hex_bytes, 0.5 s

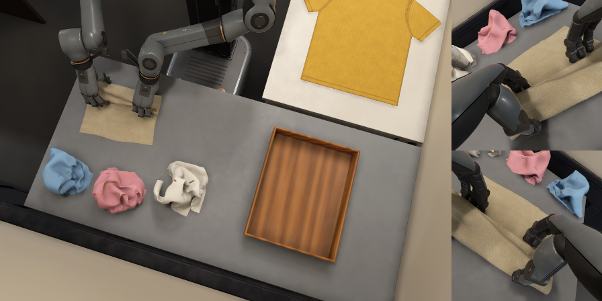R -434 1140 452, 20 97 10, -17 14 -98, 60, tips 17 9 124, 27 85 125, 6 85 125, -16 85 121. L -298 1141 420, -13 98 16, 27 -12 96, 60, tips 16 -9 123, 27 -85 125, 6 -85 125, -16 -85 121. Base. Camera 1165, 0 98 20, 100 0 0

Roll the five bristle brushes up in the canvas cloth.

81379680B8248168056168008008008008008008008008008008008007FC8578047E58067FB5FB800800800800800800800800800800800800800800800
